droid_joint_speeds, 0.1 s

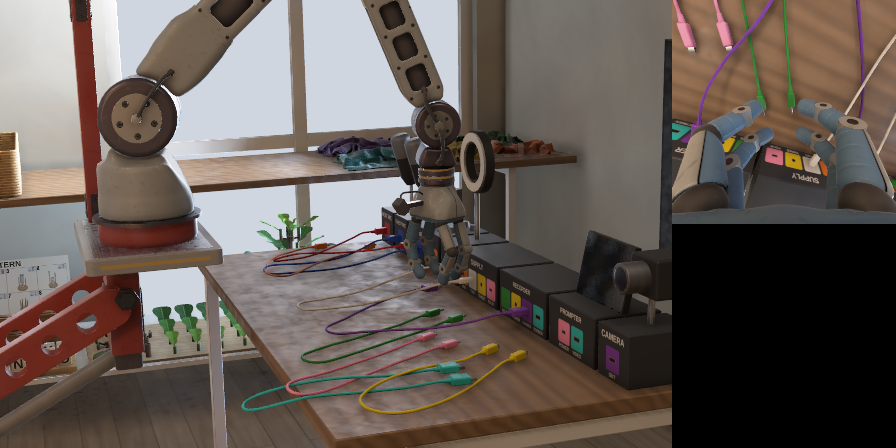R joints 12 39 119 3 21 -125, 734 -92 82, 1 2 -100, -36 93 1, 39, tips 19 -31 147, 18 23 147, -18 22 147, -18 -21 147. Torso joints 446. Base. Camera 85 -1744 527, 27 94 -20, 96 -28 -3

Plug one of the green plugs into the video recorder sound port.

[0.25, 0.16, -0.06, 0.02, -0.10, -0.42, 0.80, 0.000, 0.034, 0.000, 0.000, 0.000, 0.000, 0.000, 0.000, 0.000, 0.000, 0.000, 0.000, 0.000, 0.000, 0.000, 0.00]
